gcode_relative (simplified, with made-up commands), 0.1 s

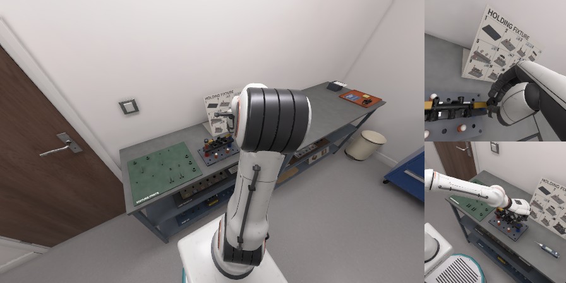R 565 -317 162, 0 -3 -100, 87 -50 1, 19, tips 20 47 176, 33 87 177, 8 87 177, -15 61 80, -32 60 72. Base. Head -28 45. Camera 13 117 745, 63 -34 -70, -47 -88 0

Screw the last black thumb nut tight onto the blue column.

G91 G1 X0.7 Y0.1 Z0.1 A0.2 B-0.1 C-3.4 S3.8
